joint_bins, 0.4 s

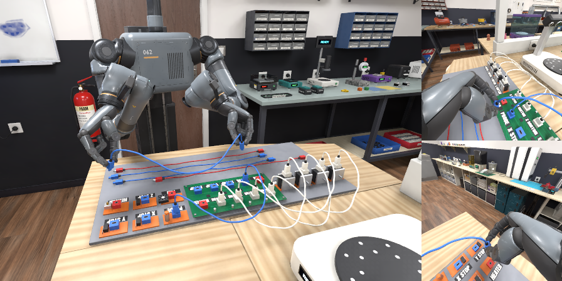R joints 16 4 -3 116 -27 -103 87, 563 -312 163, 47 15 -87, 16 -98 -8, 0, tips 14 35 122, 24 58 125, 6 45 63, -14 43 56. L joints 32 20 -46 109 -8 -110 133, 583 77 133, 52 -25 -82, -30 -95 10, 1, tips 14 -34 123, 24 -58 125, 6 -45 63, -14 -43 56. Torso joints 688. Base. Camera 1139 -344 444, -80 44 -41, 49 87 -1

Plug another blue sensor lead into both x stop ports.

138 148 135 110 146 136 179 0 128 128 128 128 128 128 128 128 128 128 128 128 136 90 120 79 108 127 189 1 128 128 128 128 128 128 128 128 128 128 128 128 128 128 128 128
